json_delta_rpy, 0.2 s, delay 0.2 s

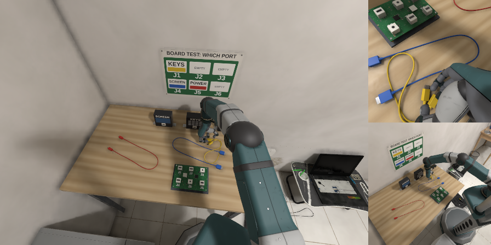R 478 390 39, 28 -58 -77, -61 51 -60, 20, tips 17 22 106, 17 72 108, 7 43 74. Base. Head 38 51. Camera 0 220 783, 50 39 -77, 61 -79 0

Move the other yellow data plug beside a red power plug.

{"arm": {"position": {"x": 2.4, "y": -2.3, "z": 0.4}, "rotation": {"roll": 7.4, "pitch": -5.1, "yaw": -13.5}}}
